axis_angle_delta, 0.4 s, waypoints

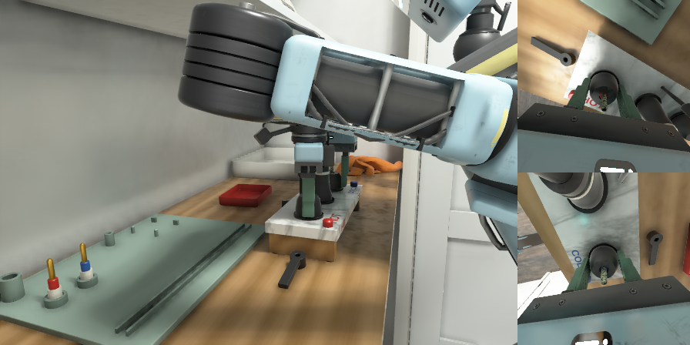R 399 -103 83, -1 -1 -100, 100 6 -1, 48. L 388 100 83, 1 1 -100, 31 -95 0, 48. Base. Camera 179 714 287, 44 -87 -21, -89 -44 -3

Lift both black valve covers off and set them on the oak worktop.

right position: 0.0 -1.5 8.2; rotation: 0.62 -0.61 0.49 0.1; gripper: 4.2
left position: 0.4 1.5 8.2; gripper: 4.2
base: 0.0 0.0 0.0
